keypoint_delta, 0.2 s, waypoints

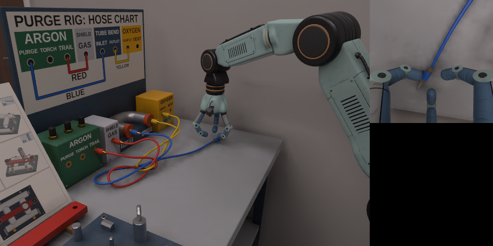R 102 393 900, 1 100 0, -71 1 71, 37, tips 0 -26 133, 23 13 133, -23 14 132. Base. Camera 419, 1 36 93, 100 -2 0

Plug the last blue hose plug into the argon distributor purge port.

R500501500500500500500500500i501501500m501500500 B500500500
